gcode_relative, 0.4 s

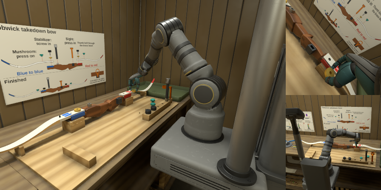R 523 -226 121, -1 0 -100, 99 11 -1, 13, tips 12 22 104, 15 57 106, 6 38 53. Base. Camera -30 578 388, 50 -82 -29, -85 -53 3

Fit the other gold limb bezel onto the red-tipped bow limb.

G91 G1 X38.7 Y16.6 Z0.6 A0.0 B0.2 C1.5 S0.6
M100 (thumb) 1.0 -0.1 0.5
